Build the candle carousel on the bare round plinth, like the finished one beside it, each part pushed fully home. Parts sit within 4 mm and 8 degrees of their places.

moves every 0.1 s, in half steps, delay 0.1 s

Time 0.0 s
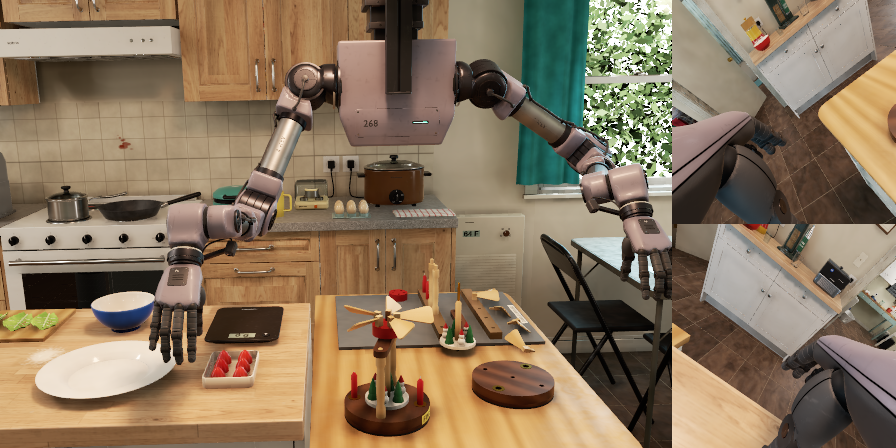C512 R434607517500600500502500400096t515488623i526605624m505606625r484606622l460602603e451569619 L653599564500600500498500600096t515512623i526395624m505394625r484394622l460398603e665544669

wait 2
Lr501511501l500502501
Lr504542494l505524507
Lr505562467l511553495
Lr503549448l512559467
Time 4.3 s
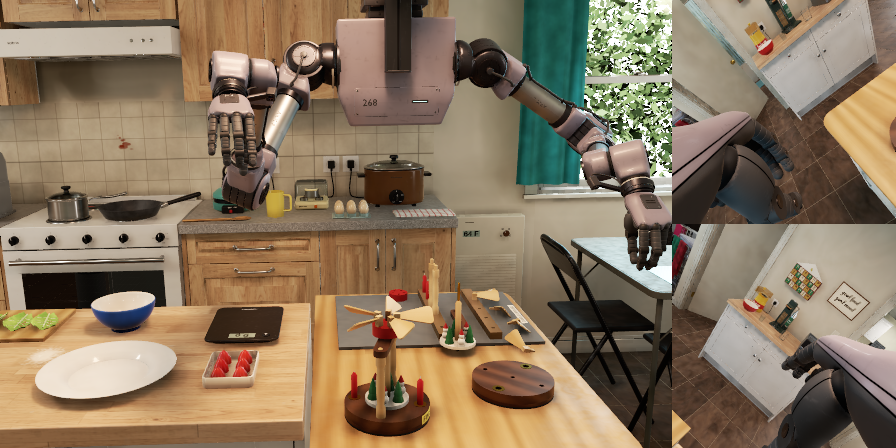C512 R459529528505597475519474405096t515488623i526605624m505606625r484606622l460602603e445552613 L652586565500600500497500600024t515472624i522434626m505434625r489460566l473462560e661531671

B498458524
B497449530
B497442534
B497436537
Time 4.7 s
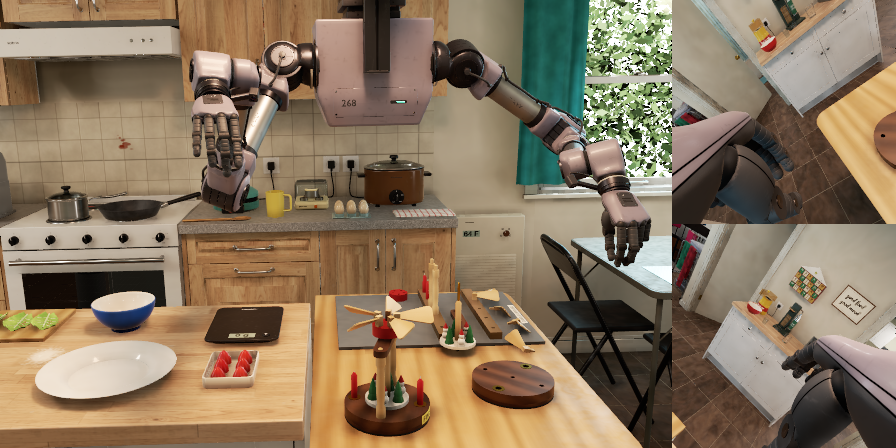C512 R451529523507597475526474407096t515488623i526605624m505606625r484606622l460602603e430552606 L641586574500600500490500599024t515472624i522434626m505434625r489460566l473462560e640531682

B497432540
B497430541
B497430541
B497433539
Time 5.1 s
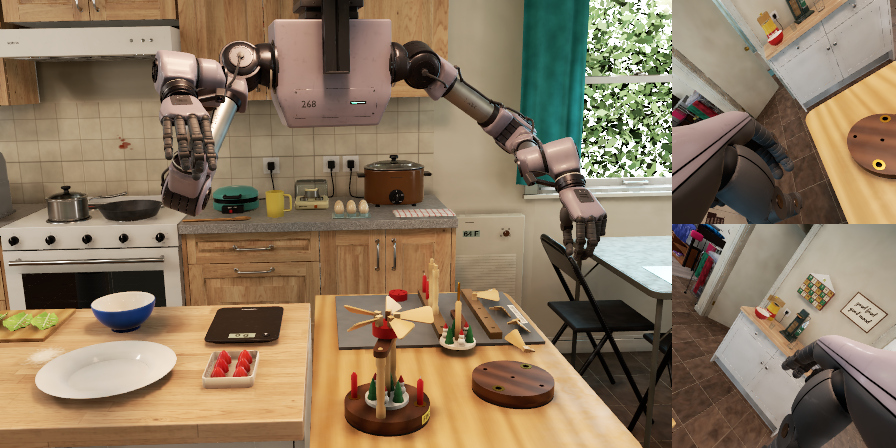C512 R440529514510597476537474411096t515488623i526605624m505606625r484606622l460602603e409552594 L622587587500600500479500598024t515472624i522434626m505434625r489460566l473462560e609531694

B497437537
B498443533
B498451529
B498459524
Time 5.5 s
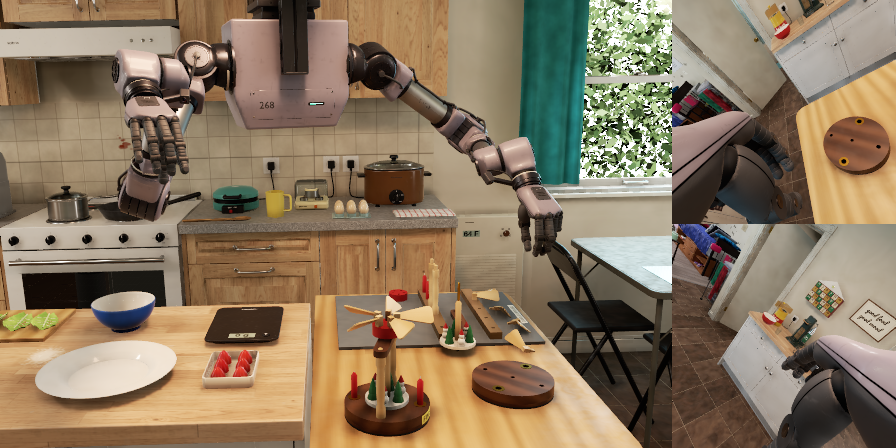C512 R431529505512597477546474415096t515488623i526605624m505606625r484606622l460602603e392552581 L605587596500600500469500595024t515472624i522434626m505434625r489460566l473462560e582531701

B498470517
B499481511
hold
hold
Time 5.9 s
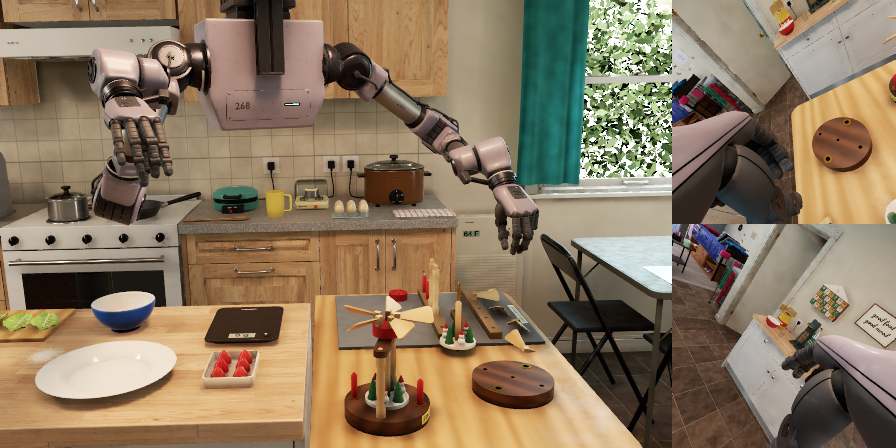C512 R427529500513597478550474417096t515488623i526605624m505606625r484606622l460602603e386552576 L596587600500600500464500593024t515472624i522434626m505434625r489460566l473462560e571532703

hold
L513526507498486500500 B500499500
L523552514494470499500
L520568522494462499500
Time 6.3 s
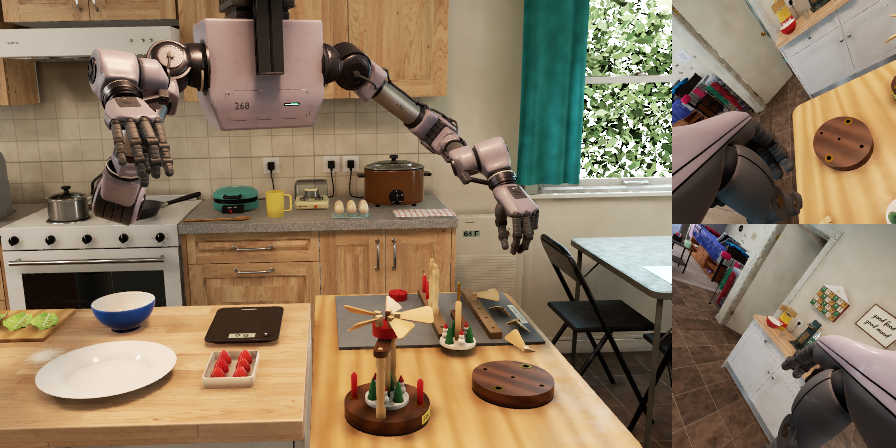C512 R427529500513597478550474417096t515488623i526605624m505606625r484606622l460602603e386552577 L599590601500600499458501591024t515472624i522434626m505434625r489460566l473462560e567537703

L516568527496462498500
L509570531498462498500
L501568536500462498500
L496558543504462496500
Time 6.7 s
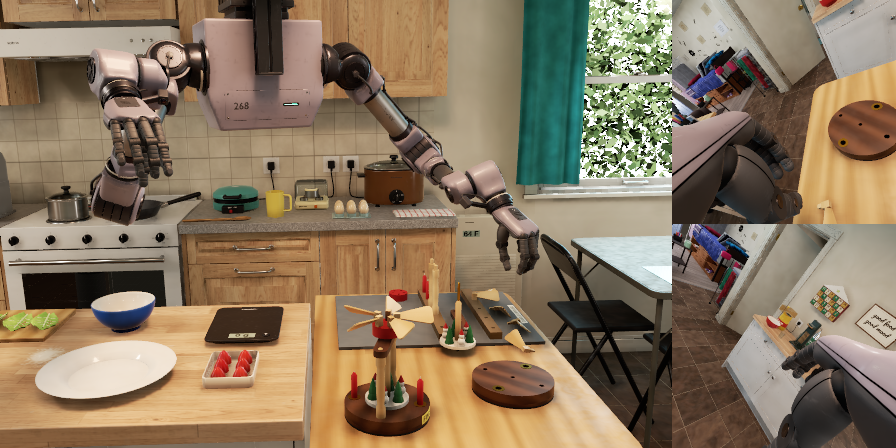C512 R427529500513597478550474417096t515488623i526605624m505606625r484606622l460602603e386552576 L601604606501600496435504576024t515472624i522434626m505434625r489460566l473462560e554549703

L496544550504462496500
L499520554503462494500
L505500562503462494500
L512482565499464494500
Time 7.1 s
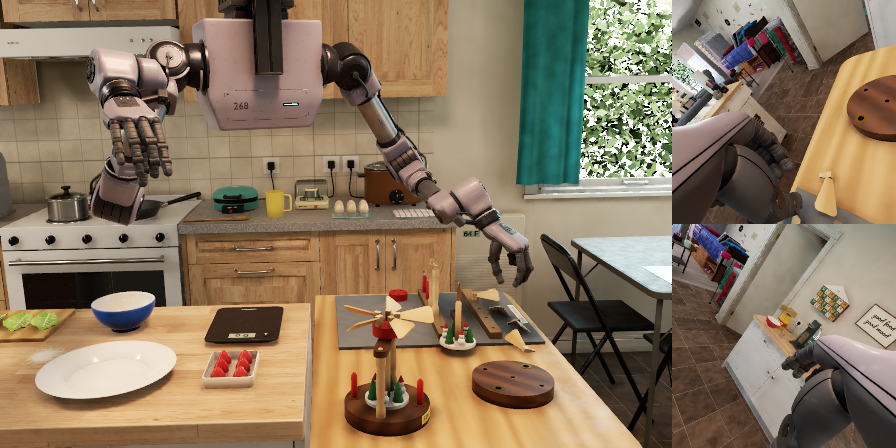C512 R427529500513597478550474417096t515488623i526605624m505606625r484606622l460602603e386552576 L601611617505600499417505556024t515472624i522434626m505434625r489460566l473462560e547551707

L518476569496464494500
L520492571494464499500
L516512571494464501500
L511518577496462498500
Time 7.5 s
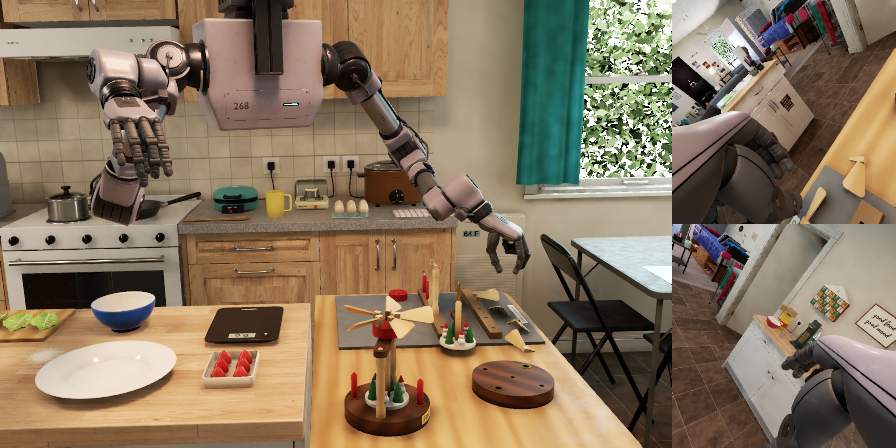C512 R427529500513597478550474417096t515488623i526605624m505606625r484606622l460602603e386552576 L604608631508600498406508532024t515472624i522434626m505434625r489460566l473462560e552541717

L502508576499462492500
L494494575503462490500
L486480567505464490500
L477476564503464492500
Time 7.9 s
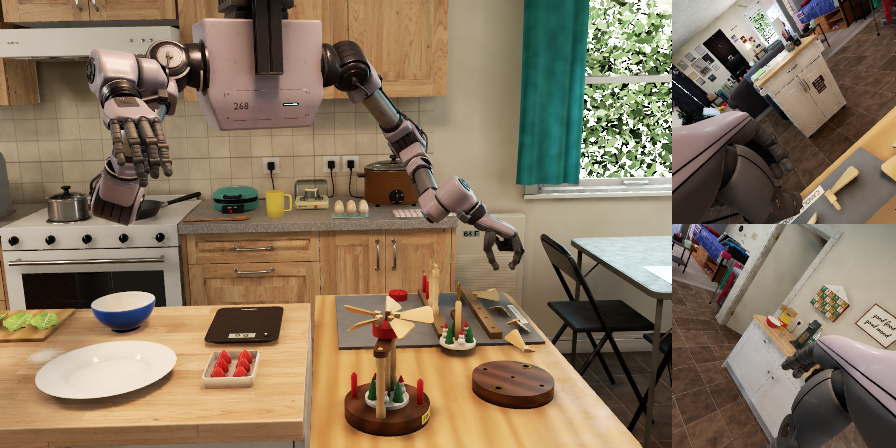C512 R427529500513597478550474417096t515488623i526605624m505606625r484606622l460602603e386552576 L604609647513599500401513506024t515472624i522434626m505434625r489460566l473462560e551536723

L471478561501464494500
L467486559500462496500
L465496557498462498500
L461506558496462502500
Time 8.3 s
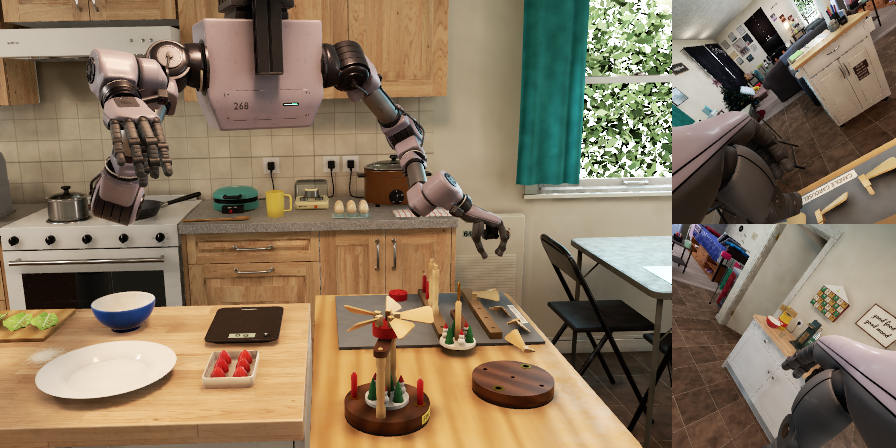C512 R427529500513597478550474417096t515488623i526605624m505606625r484606622l460602603e386552576 L599605659517598504404517480024t515472624i522434626m505434625r489460566l473462560e548533728

L459516558496462504500
L457522558494462504500
L453530556495462506500
L453534556495464506500
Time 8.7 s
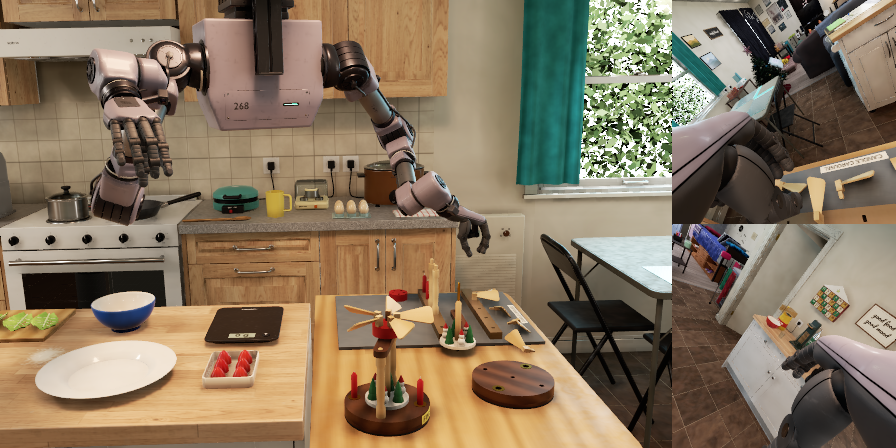C512 R427529500513597478550474417096t515488623i526605624m505606625r484606622l460602603e386552576 L590608671513599504412514454024t515472624i522434626m505434625r489460566l473462560e540534731

L450538554495464506500
L448542553495464508500
L446542551495464508500
L442544551495464508500
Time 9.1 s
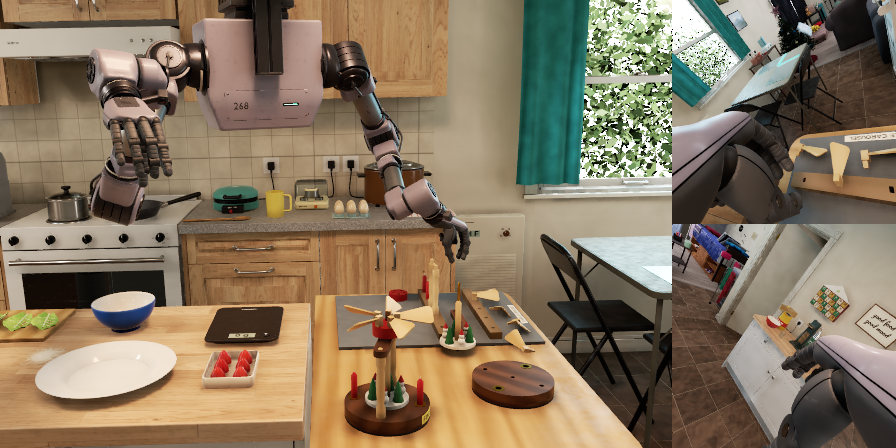C512 R427529500513597478550474417096t515488623i526605624m505606625r484606622l460602603e386552576 L579617682507600503427507432024t515472624i522434626m505434625r489460566l473462560e530536734

L440544549495464506500
L436544550495462506500
L438540545495466506500
L460526527498478504500
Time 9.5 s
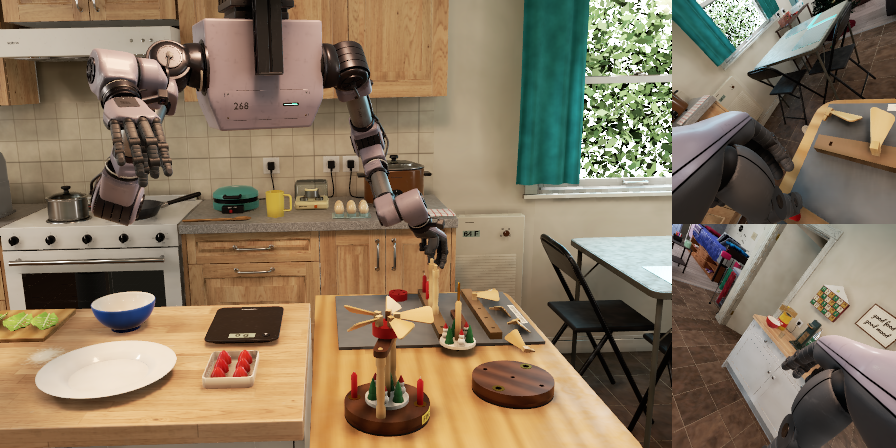C512 R427529500513597478550474417096t515488623i526605624m505606625r484606622l460602603e386552576 L566626693502600500447501415024t515472624i522434626m505434625r489460566l473462560e519538735

L483510509
hold
hold
L502478474500516502500
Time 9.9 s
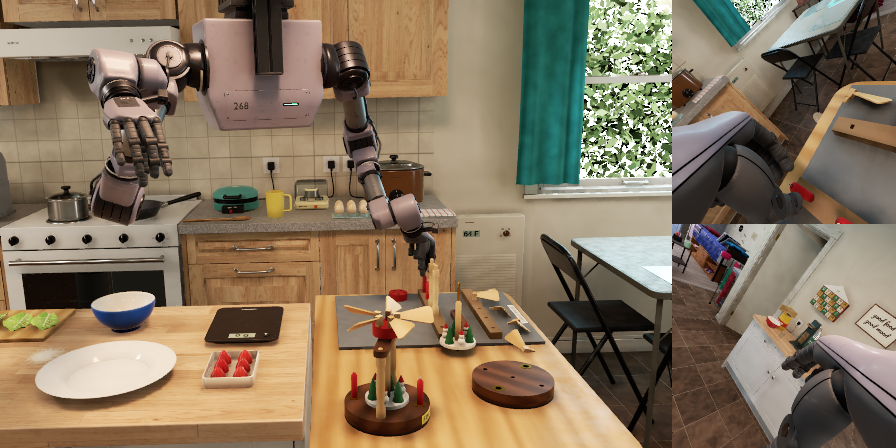C512 R427529500513597478550474417096t515488623i526605624m505606625r484606622l460602603e386552576 L562628695501600500452500412024t515472624i522434626m505434625r489460566l473462560e518538735

L501464444500530502500
L502488428500536502500
L500522430500534502500
L498526456502522502500
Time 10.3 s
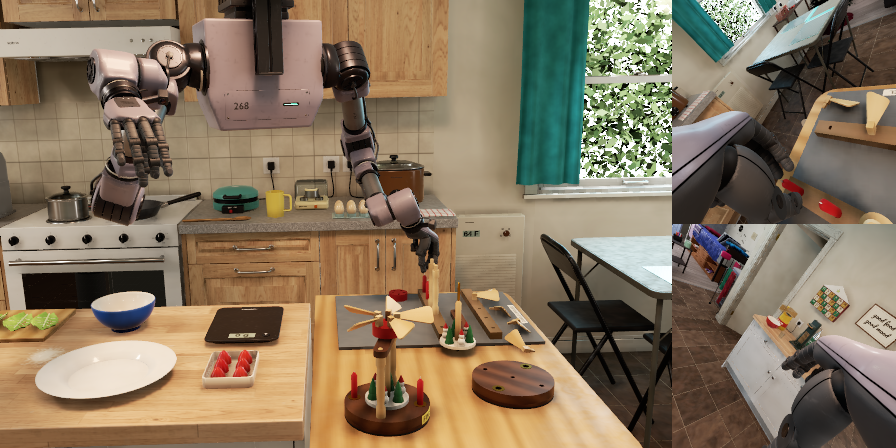C512 R427529500513597478550474417096t515488623i526605624m505606625r484606622l460602603e386552576 L562625684499600500436499423024t515472624i522434626m505434625r489460566l473462560e512545730

L498512482
hold
hold
hold
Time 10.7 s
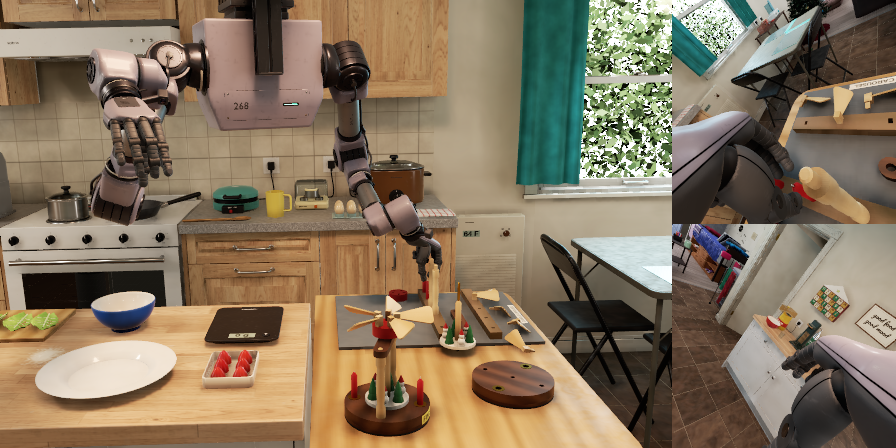C512 R427529500513597478550474417096t515488623i526605624m505606625r484606622l460602603e386552576 L562627680499600501431500428024t515472624i522434626m505434625r489460566l473462560e510547728

hold
hold
L502500502
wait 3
L498504494510500497500
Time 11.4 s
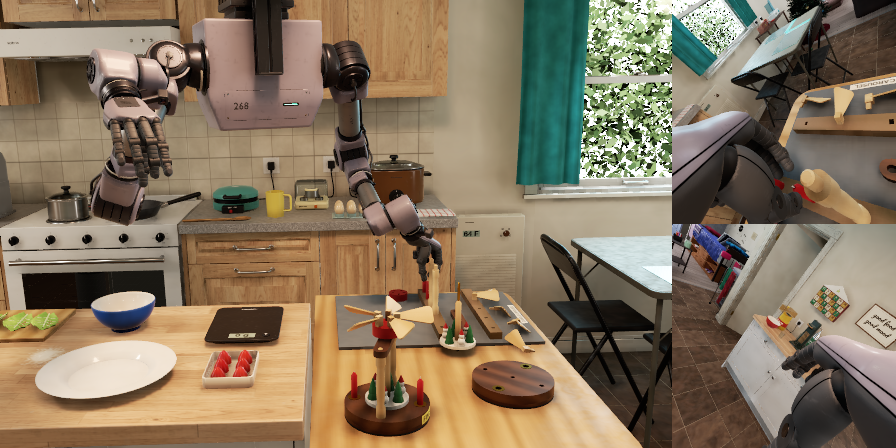C512 R427529500513597478550474417096t515488623i526605624m505606625r484606622l460602603e386552576 L562627680499600501431500428024t515472624i522434626m505434625r489460566l473462560e510547728

L497512490520500494500
L495530490516500497500
L498544502
L501544508502500500500
